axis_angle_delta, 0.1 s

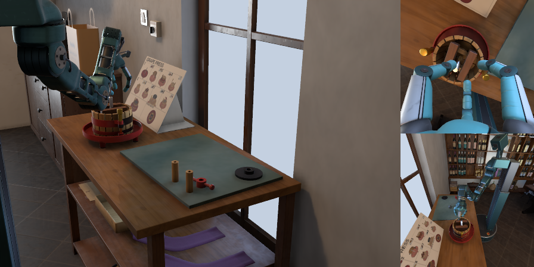R 356 500 224, 12 10 -99, 8 -99 -9, 48, tips 0 -33 153, 28 16 153, -28 16 153. Base. Camera 67 -1293 678, 32 88 -34, 94 -34 0

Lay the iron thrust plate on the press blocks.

position: 3.0 -4.5 0.1; rotation: -0.02 0.20 -0.98 7.1; gripper: 5.5; thumb: 0.0 -0.3 0.0; index: 0.3 0.2 0.0; middle: -0.3 0.2 0.0
base: 0.0 0.0 0.0
